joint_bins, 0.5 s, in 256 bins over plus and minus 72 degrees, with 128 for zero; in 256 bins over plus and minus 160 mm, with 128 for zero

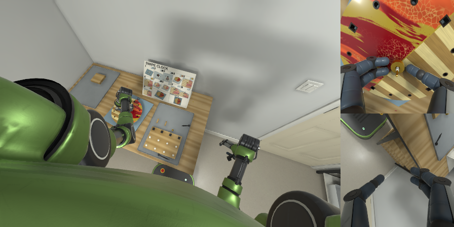R joints 11 -14 110 -14 -102 -69, 385 -252 978, 24 35 -91, 52 74 42, 56, tips 0 -37 145, 12 36 147, -12 36 147. L joints 33 16 63 -37 -77 -87, 447 526 900, 3 -6 -100, -46 88 -7, 32, tips 0 26 130, 12 -23 131, -12 -23 131. Torso joints 842. Base. Camera 93 22 1828, 43 16 -89, 34 -94 0

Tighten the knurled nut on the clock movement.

128 128 128 128 128 128 113 128 128 128 128 128 128 128 128 128 136 147 99 167 94 218 64 128 128 128 128 128 128 128 128 128 128 128 128 128
